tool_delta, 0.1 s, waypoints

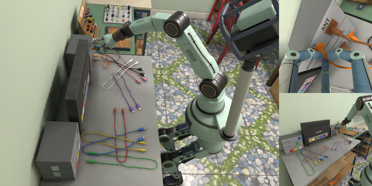R -181 982 1273, -77 64 -1, 64 77 2, 12, tips 0 -15 132, 12 6 132, -12 6 132. Base. Camera 1123, 7 73 68, 100 -9 0

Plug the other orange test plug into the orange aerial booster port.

R500501496500500500510t500496501i505503501m495503501 B500500500
